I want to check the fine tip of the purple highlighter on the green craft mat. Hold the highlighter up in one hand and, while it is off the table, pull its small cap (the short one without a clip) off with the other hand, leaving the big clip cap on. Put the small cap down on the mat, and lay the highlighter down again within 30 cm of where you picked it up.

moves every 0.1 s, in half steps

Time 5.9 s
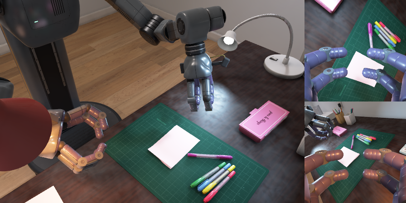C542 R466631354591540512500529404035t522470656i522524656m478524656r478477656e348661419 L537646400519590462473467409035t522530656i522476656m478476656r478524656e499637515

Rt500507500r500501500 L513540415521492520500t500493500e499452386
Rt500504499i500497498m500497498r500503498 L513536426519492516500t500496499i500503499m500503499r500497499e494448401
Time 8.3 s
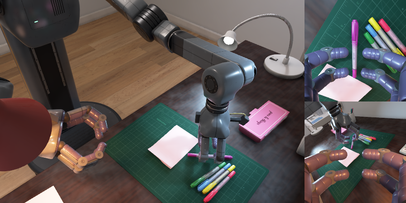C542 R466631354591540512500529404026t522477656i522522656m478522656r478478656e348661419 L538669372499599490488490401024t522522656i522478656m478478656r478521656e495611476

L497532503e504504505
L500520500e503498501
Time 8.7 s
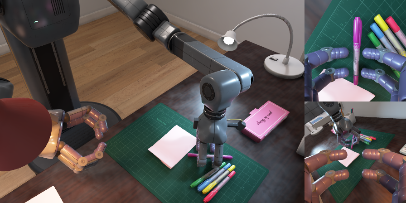C542 R466631354591540512500529404026t522477656i522522656m478522656r478478656e348661419 L538674372499599490489490401024t522522656i522478656m478478656r478521656e496611477

hold
hold
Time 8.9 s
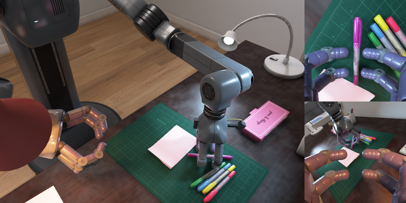C542 R466631354591540512500529404026t522477656i522522656m478522656r478478656e348661419 L538674372499599490489490401024t522522656i522478656m478479656r478521656e496611477

L500504500
L500508500
hold
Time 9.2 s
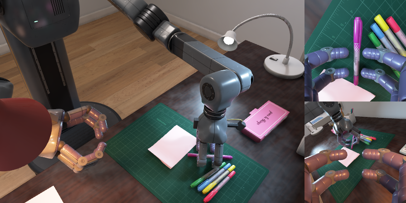C542 R465631354591540512500529404026t522477656i522522656m478522656r478478656e348661419 L538675373499599490489489401024t522522656i522479655m478479655r478521656e496611477

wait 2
Lt500493500i500504501m500504501r500495500
hold
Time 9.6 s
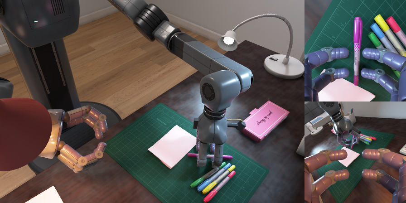C542 R465631354591540512500529404026t522477656i522522656m478522656r478478656e348661419 L538675373499599490489490401022t522520656i522479655m478479655r478521656e496611477

Li500504501m500504501r500495500
Lt500497500i500504501m500504501r500495500
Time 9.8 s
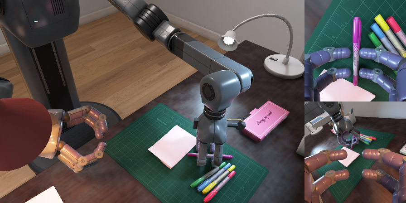C542 R465631354591540512500529404026t522477656i522522656m478522656r478478656e348661419 L538675373499599490489490401013t522515656i522483655m478483655r478517656e496611477

Lt500498500i500504501m500504501r500495500
Lt500497500i500504501m500504501r500495500
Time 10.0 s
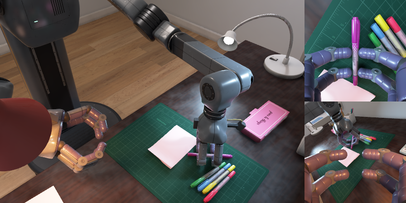C542 R465631354591540512500529404026t522477656i522522656m478522656r478478656e348661419 L538675373499599490489490401010t522514656i522485655m478485655r478514656e496611477

Lt500497500i500505500m500504500r500495500
Lt500501500i500500501m500500501r500499500
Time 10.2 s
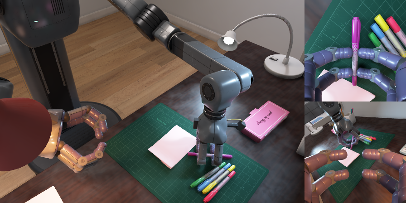C542 R465631354591540512500529404026t522477656i522522656m478522656r478478656e348661419 L538675373499599490489490401007t522513656i522486656m478486656r478512656e496611477

Lt500495495i500510494m500510494r500490493
Lt500487490i500520486m500520486r500480485
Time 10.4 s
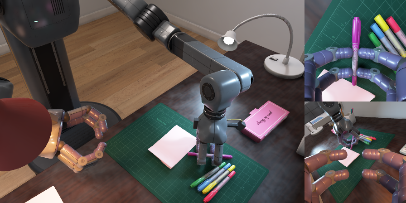C542 R465631354591540512500529404026t522477656i522522656m478522656r478478656e348661419 L538675373499599490489490401007t522513656i522487655m478487655r478512656e496611477

Lt500482487i500527480m500527480r500473479
Lt500484489i500525482m500526482r500474481
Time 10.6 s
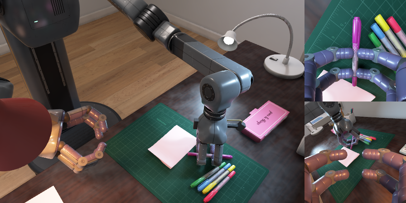C542 R466631354591540512500529404026t522477656i522522656m478522656r478478656e348661419 L538675372499599490489490401004t522511654i522488654m478488654r478511654e496611477

R511506506505496507500 L500494500i500525483
R531514513514490518500 L498476501
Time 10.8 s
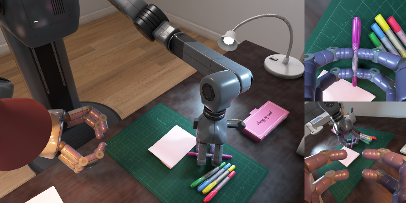C542 R466631355590541514501531405026t522477656i522522656m478522656r478478656e349660418 L537675373499599490489490401004t522511654i522488654m478488654r478511654e496611477

R548520517520486527500 L497460497493504499500
R551522520520486528500 L492454497485512495500
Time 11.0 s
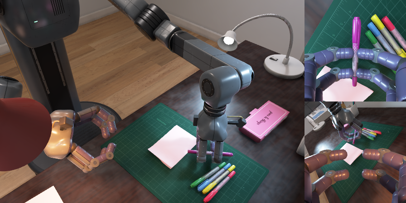C542 R471634357585548522502538408026t522477656i522522656m478522656r478478656e353657412 L537670372500599487488487402004t522511654i522488654m478488654r478511655e497611479

R548524523518488529500 L487456501478516494500
R548524523518488529500 L480458499475516493500
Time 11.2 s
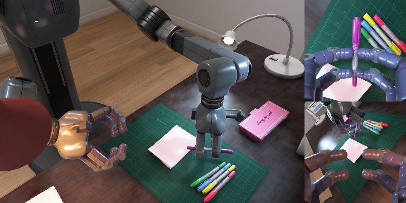C542 R477637360578555530502545411026t522477656i522522656m478522656r478478656e359654407 L536665372501598479481480404004t522511654i522488654m478488654r478511655e499616485

R548524523518488529500 L475460497475516493500
R548526523517488532500 L471462492477516490500
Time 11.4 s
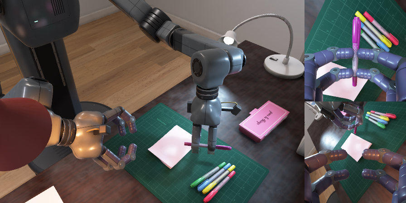C542 R482640363570561538501552415026t522477656i522522656m478522656r478478656e365650402 L533661371503595470475472408004t522511654i522488654m478488654r478511655e500620490

R547526524515488533500 L468466491477516490500
R546524527515490533500 L467466492477516490500
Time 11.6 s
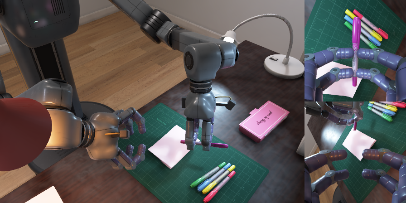C542 R487643365560566545498557418026t522477656i522522656m478522656r478478656e372645399 L530657370505592461468465412004t522511654i522488654m478488654r478511655e501624495

R549528534511492528500 L469468493476516488500
R556534542508494520500 L468466491476514488500
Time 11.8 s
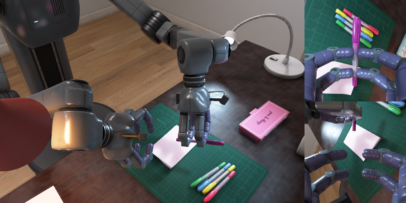C542 R491645368552569550495561421026t522477656i522522656m478522656r478478656e379641397 L527654369506589455463460416004t522511654i522488654m478488654r478511655e501627499

R546528538505496513500 L476472495481510490500
R520512518 L488486498491506495500
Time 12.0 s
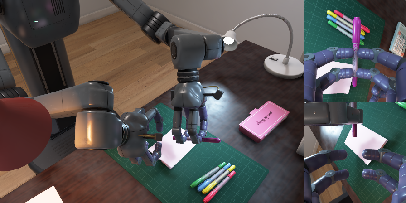C542 R496650373546571553493563423026t522477656i522522656m478522656r478478656e384639397 L524650368508584447457455422004t522511654i522488654m478488654r478511655e501629503

R503502503
R497500499
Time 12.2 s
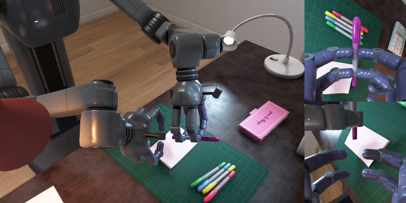C542 R498650374545572553492563423026t522477656i522522656m478522656r478478656e384639398 L523649368508583445455454424004t522511654i522488654m478488654r478511655e501629503

hold
R516504502
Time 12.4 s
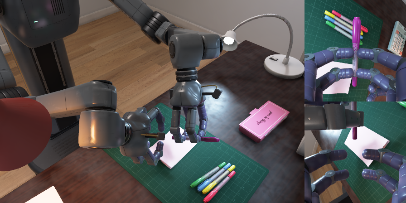C542 R498650374545572553492563422026t522477656i522522656m478522656r478478656e384639398 L523649368508583445455454424004t522511654i522488654m478488654r478511655e501629503

R546512507
R557516511
